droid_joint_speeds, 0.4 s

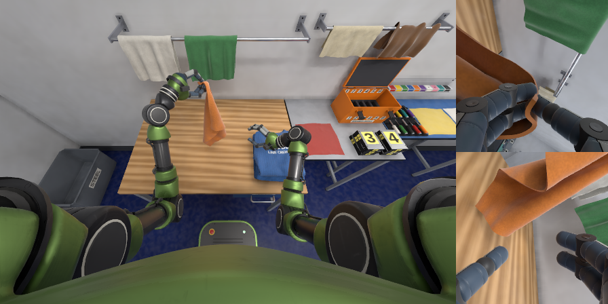R joints 12 6 105 42 -104 -46, 574 -122 1038, 53 83 -21, 37 -1 93, 49, tips 0 -34 145, 12 33 146, -12 33 146. L joints 3 12 125 54 -40 161, 648 101 1288, 70 -62 -35, 44 -1 90, 0, tips 0 3 141, 12 -4 143, -12 -7 144. Torso joints 693. Base. Head 0 60. Camera 100 0 1681, 50 0 -87, 0 -100 0

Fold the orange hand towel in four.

[0.00, 0.00, 0.00, 0.00, 0.00, 0.00, 0.61, 0.000, 0.000, 0.000, 0.000, 0.000, 0.000, 0.000, 0.000, 0.000, 0.00, 0.00, 0.00, 0.00, 0.00, 0.00, 1.00, 0.000, 0.000, 0.000, 0.000, 0.000, 0.000, 0.000, 0.000, 0.000, 0.000, 0.000, 0.000, 0.000, 0.00, 0.00]
